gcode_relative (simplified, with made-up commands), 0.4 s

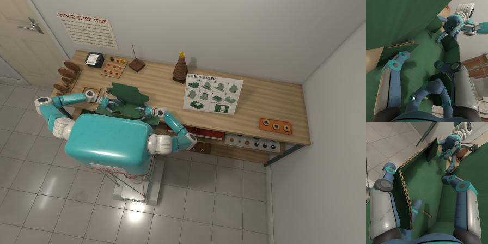R 373 -16 840, 8 90 -43, 100 -7 3, 126, tips 0 -79 120, 46 0 123, 0 84 116, -24 0 123. L 386 164 841, -3 -89 -45, -2 -45 89, 0, tips 0 28 124, 53 0 127, 0 17 79, -34 0 126. Base. Camera -317 -394 2176, 44 2 -90, 14 -99 5

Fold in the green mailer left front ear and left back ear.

T2 G91 G1 X-3.6 Y67.0 Z10.3 A0.5 B0.2 C0.1 S0.0
T2 M100 (index) -2.4 1.0 0.2
